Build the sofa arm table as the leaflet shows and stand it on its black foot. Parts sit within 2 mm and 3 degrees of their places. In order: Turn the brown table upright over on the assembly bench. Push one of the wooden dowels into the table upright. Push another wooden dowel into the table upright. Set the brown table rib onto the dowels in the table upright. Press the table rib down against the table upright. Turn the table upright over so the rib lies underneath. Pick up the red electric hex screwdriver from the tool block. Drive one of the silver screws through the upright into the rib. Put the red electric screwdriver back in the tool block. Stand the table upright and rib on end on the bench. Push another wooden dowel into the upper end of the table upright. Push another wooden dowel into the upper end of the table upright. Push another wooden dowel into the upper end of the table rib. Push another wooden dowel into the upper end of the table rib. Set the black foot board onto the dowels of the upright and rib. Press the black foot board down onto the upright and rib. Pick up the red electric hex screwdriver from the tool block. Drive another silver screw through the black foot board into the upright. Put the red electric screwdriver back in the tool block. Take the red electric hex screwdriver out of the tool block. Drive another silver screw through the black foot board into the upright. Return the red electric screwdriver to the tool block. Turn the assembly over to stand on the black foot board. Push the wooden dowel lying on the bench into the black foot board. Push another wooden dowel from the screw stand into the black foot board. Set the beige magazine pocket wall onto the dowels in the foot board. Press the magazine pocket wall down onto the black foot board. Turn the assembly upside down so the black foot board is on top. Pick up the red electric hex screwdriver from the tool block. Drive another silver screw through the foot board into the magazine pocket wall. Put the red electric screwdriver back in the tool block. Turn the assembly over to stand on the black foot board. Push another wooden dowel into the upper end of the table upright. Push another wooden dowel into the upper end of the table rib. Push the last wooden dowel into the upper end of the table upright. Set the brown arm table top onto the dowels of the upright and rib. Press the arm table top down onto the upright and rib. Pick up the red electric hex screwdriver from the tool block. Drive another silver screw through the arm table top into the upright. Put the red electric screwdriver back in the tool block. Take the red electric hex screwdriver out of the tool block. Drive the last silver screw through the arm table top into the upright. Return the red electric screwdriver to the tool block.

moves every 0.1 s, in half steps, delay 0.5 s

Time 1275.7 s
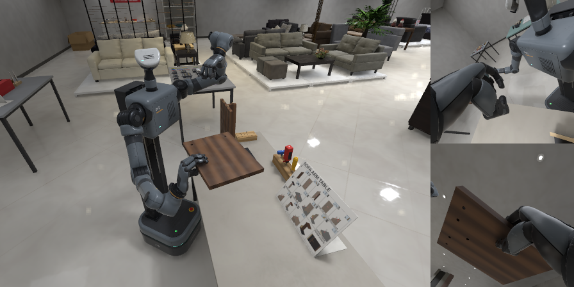C533 R491626425584478550479403493011t516534623i525562625m506561625r486561621e402684465 L489589557493599491562511578007t517470608i525437609m506456575r487460567e503609634

B507501577
B506501573
R497496500 B505501566
B505501559
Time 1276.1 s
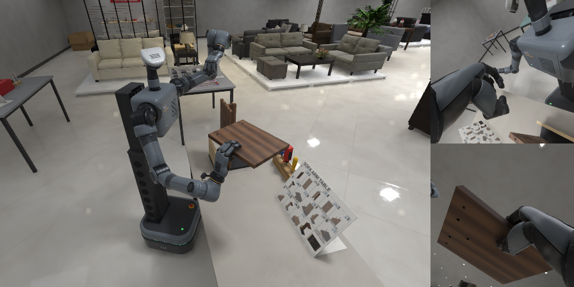C533 R523626450570479568481402489011t517534623i525562625m506561625r486561621e426684468 L491589577495599490542511590007t517470608i525437609m506456575r487460567e487609656

B505500551
R496496497 B504500542
R496496497 L499500498 B503500532
B502500522
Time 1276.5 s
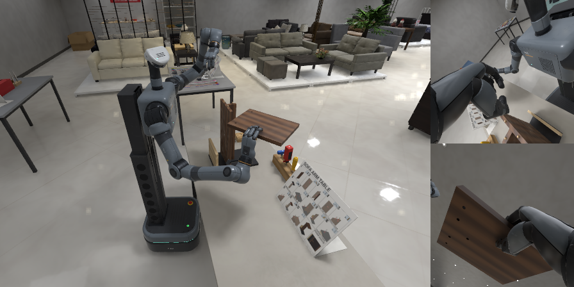C533 R547626482552479583484402485011t517534623i525562625m506561625r486561621e450684476 L487589598498599489521512597007t517470608i525437609m506456575r487460567e465609673

L497498497 B501500512
R496496495 L496498495
hold
hold
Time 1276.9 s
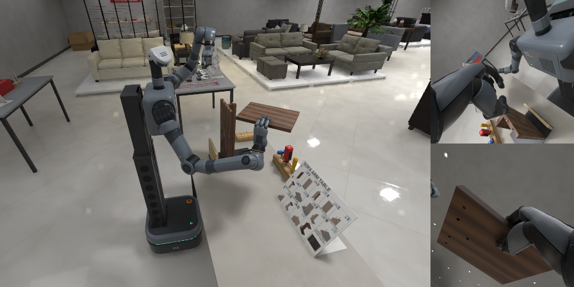C533 R559626504539479589486402483011t517534623i525562625m506561625r486561621e465684485 L482589611500599488506512599007t517470608i525437609m506456575r487460567e448609682

hold
hold
hold
hold
